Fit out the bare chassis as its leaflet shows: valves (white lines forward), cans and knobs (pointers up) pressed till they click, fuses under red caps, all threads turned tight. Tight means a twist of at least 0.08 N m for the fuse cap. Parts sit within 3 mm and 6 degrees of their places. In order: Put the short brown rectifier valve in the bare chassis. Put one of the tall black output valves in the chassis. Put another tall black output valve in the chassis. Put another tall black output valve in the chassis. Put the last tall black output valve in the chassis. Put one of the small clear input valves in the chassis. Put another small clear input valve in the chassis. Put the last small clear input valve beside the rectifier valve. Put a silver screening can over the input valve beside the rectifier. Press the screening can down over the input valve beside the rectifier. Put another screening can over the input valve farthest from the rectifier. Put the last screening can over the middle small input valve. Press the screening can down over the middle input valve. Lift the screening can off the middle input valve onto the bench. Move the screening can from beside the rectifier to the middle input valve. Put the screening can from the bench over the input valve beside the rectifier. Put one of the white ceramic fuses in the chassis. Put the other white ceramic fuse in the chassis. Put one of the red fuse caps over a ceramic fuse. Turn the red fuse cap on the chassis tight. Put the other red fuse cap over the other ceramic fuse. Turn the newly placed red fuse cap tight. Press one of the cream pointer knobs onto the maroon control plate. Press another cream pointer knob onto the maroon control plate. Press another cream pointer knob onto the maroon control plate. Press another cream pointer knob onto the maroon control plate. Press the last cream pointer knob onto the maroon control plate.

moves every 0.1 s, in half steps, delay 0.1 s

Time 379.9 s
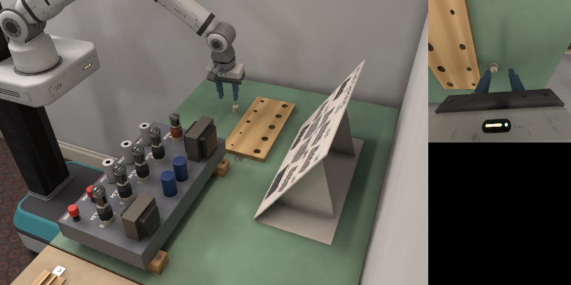C539 R504684541503600508406500534040e426581554

R511520503488502503500
R502510499
hold
hold
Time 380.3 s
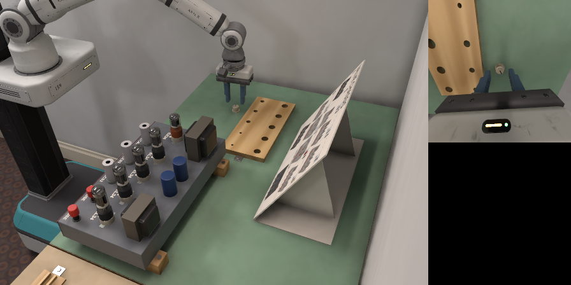C539 R507688541500600500406500535040e428584556

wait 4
R498500501
hold
R498498501
hold
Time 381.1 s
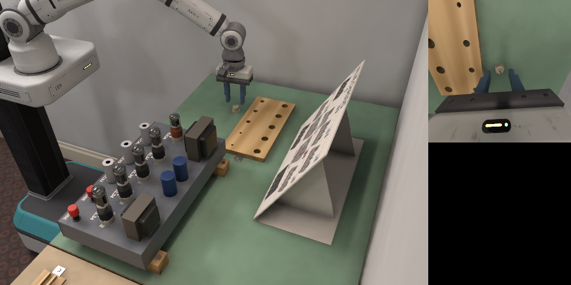C539 R507688542500600500406500535040e427584556

hold
R498510501
R498520501500502500500
R498530501
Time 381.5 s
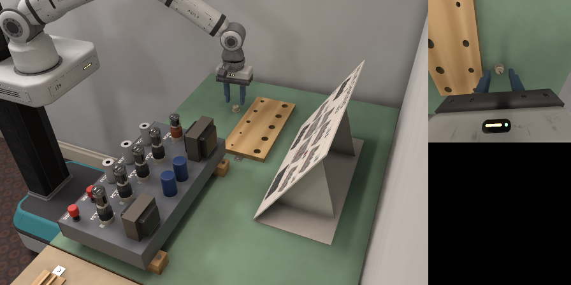C539 R507690542500600500407500535040e428585556

R501532502500504500500
R501526502
R500518500
hold
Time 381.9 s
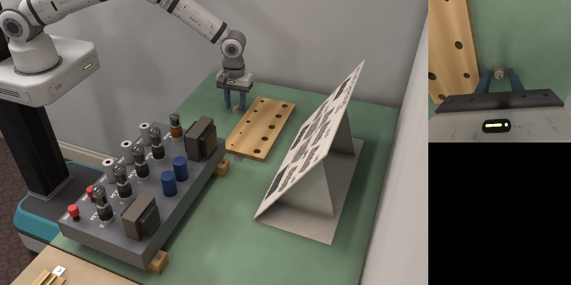C539 R507695542500600500407500537040e429588556

hold
R500498500500500500460
hold
R498500501
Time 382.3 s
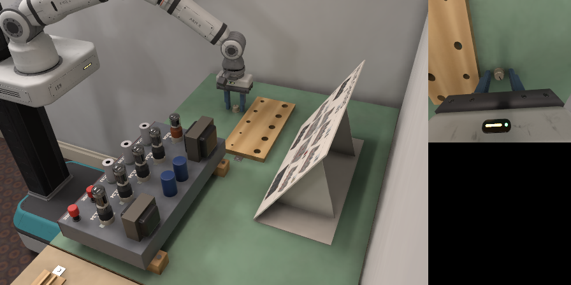C539 R507696542500600500407500537031e429588556

hold
hold
hold
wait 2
R497488499503502498500
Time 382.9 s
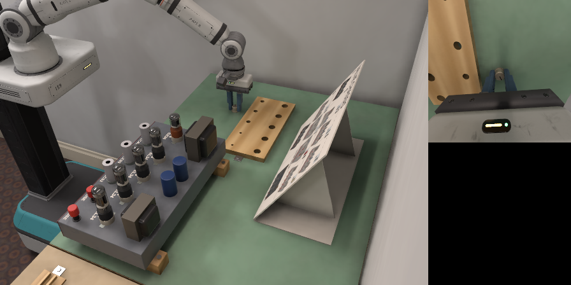C539 R507696542500600500407500537019e429588556

R490476499511506495500
R470466497528520488500
R450466495545536482500
R431468491553552479500
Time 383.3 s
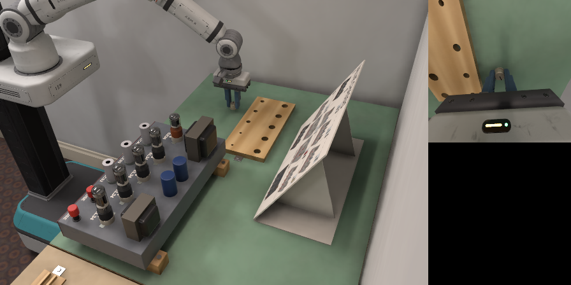C539 R503691542507599513411500546019e423578550

R419472491555564483500
R415478491554570488500
R417484490551572492500
R421486485549574496500
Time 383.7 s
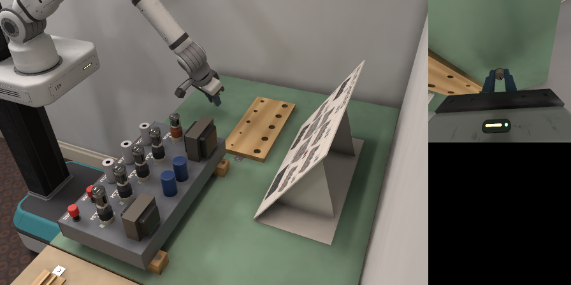C539 R486686540531586540440485579019e411565539

R422486480546576495500
R419486472545576493500
R416488462544576487500
R415490449543572478500
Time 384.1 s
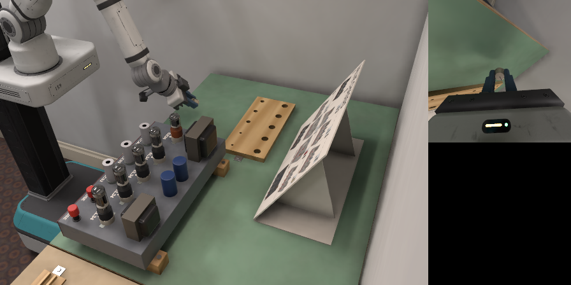C539 R469683535558569542486457589019e400558530

R414494436537568468500
R415498426525564461500
R417502417512562458500
R420504411496560455500
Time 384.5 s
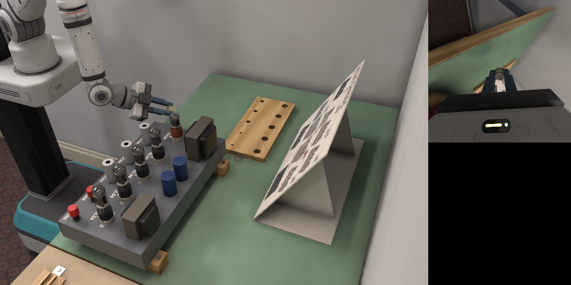C539 R451682521588544520514437576019e393566512

R420504404481558458500
R428502401463556462500
R437502405449552470500
R459502425448542480500
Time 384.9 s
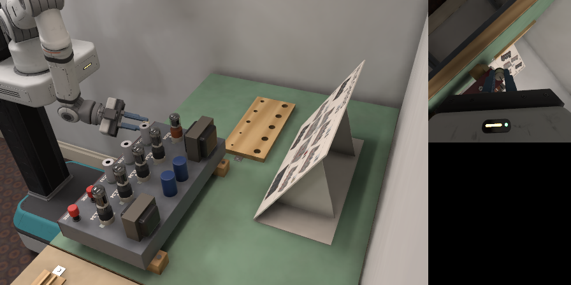C539 R434682501596516476528445578019e389585497

R479500447456530489500
R503498470474516495500
R514498484
R512498493499500498500
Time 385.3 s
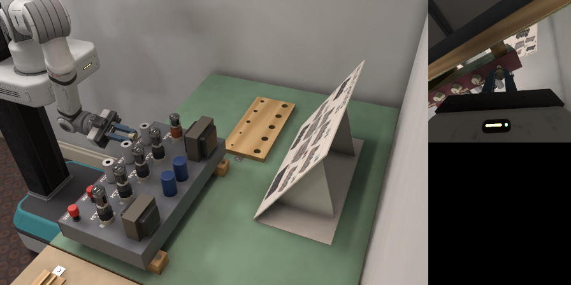C539 R431682491590501457541464584019e392593496

R506500499
R503500501
hold
hold
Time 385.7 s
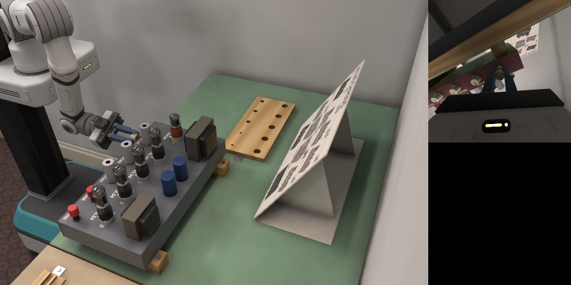C539 R432682490590500457540464584019e392593496

hold
R506500499
R513500494
R517500494
R518500491
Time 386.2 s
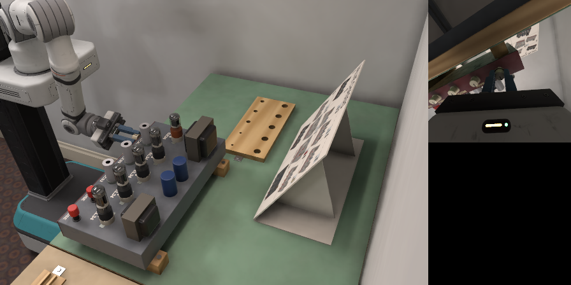C539 R434682489590500457540464584019e394592497

R518500491
R518500491
R517500494
R514500496
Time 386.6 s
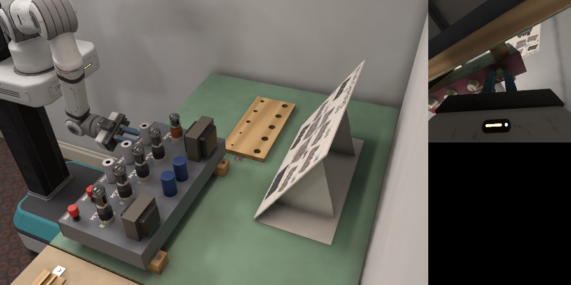C539 R437682488590500457541464584019e395592499

R516500495
R519500493
R524500490
R529500487
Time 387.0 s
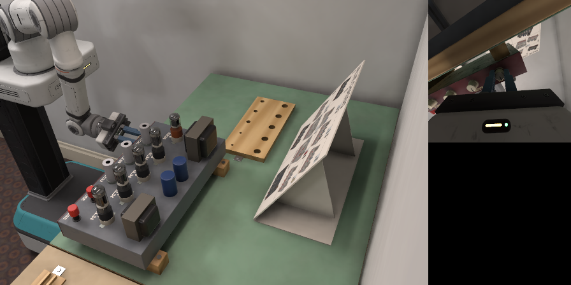C539 R438682487590501456541463584019e395592499

R532500487
R536500485
R536500485
hold
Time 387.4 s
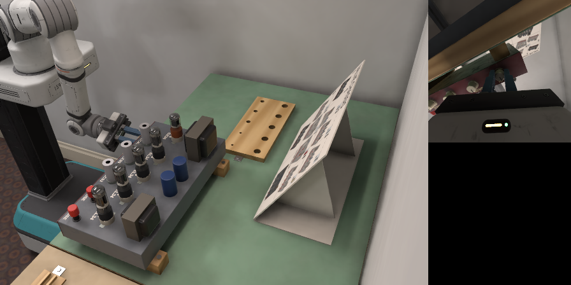C539 R438682487590501456541463584019e396592499

hold
R519500493
R506500499
R499500503
R496500505
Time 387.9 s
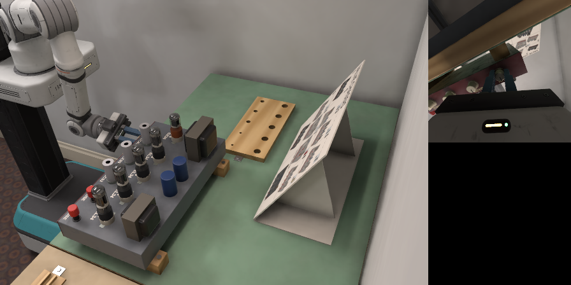C539 R438682487590500457540464584019e395592499

hold
hold
R496500505500500500517
hold
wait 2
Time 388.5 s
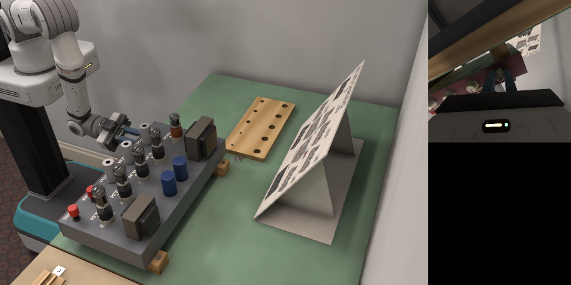C539 R438682488590500457541464584029e395592499

hold
hold
hold
hold
R488496507
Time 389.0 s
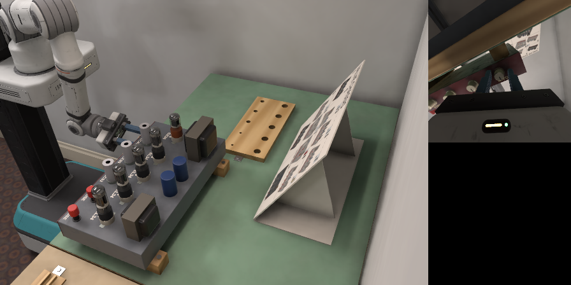C539 R438682488590500457540464584036e395592499

R478490521
R476470538
R483452553
R490442560
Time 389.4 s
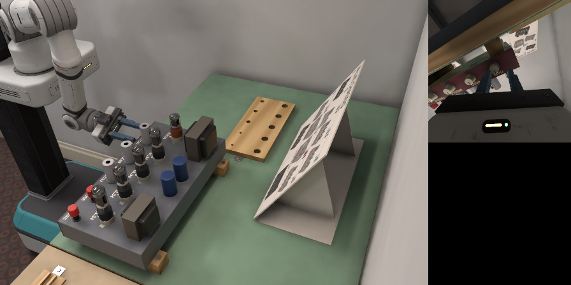C539 R433677495590500457541464584036e396588501

R491444557
R493458542
R496474524
R499488510
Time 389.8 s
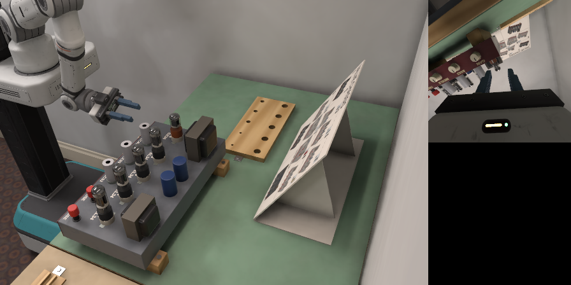C539 R432668504590500456541464584036e399580508

hold
hold
hold
hold
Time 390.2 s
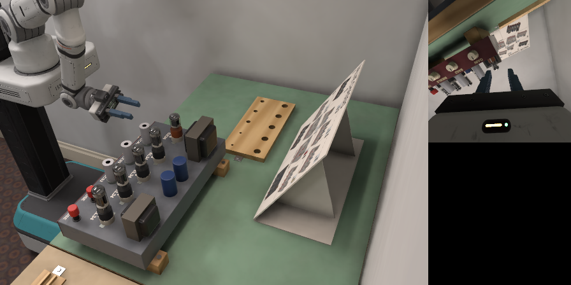C539 R432667505590500457541464584036e399580508

hold
hold
hold
hold
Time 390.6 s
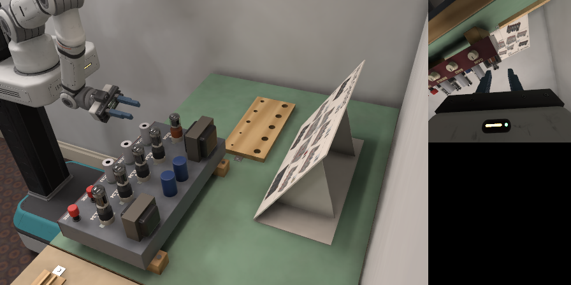C539 R432667505590500457541464584036e399580508

hold
hold
hold
hold
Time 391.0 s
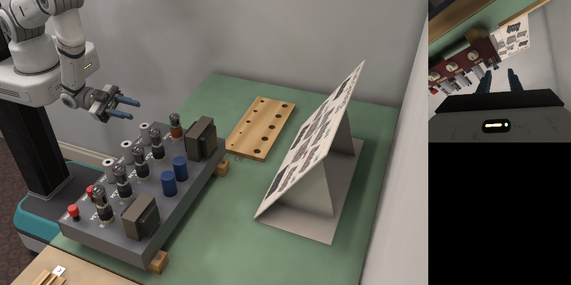C539 R432667505590500457541464584036e399580508

done
